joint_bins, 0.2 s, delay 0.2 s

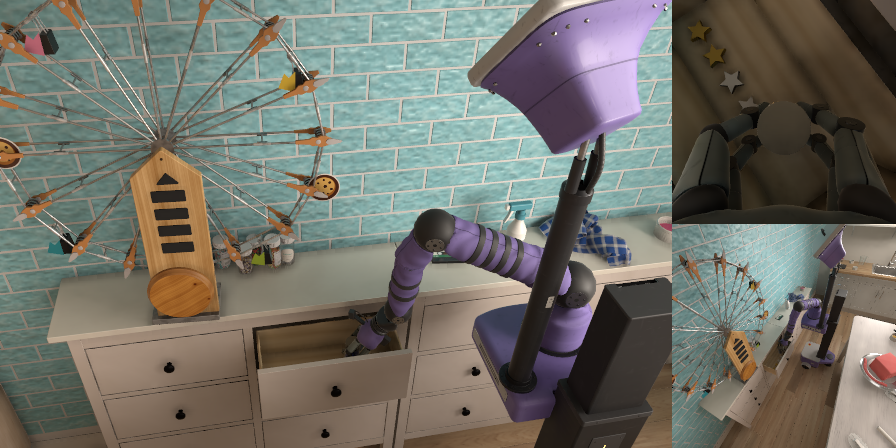R joints -78 61 -11 115 -3 -24 111, 278 477 63, 27 41 -87, 84 -55 0, 24, tips 19 -20 146, 18 20 146, -18 23 147, -18 -24 146. Torso joints 547. Camera -872 765 1454, 77 -15 -61, -18 -98 2

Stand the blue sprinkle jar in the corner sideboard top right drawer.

128 128 128 128 128 128 128 117 127 119 129 128 138 128 128 135 128 128 120 128 128
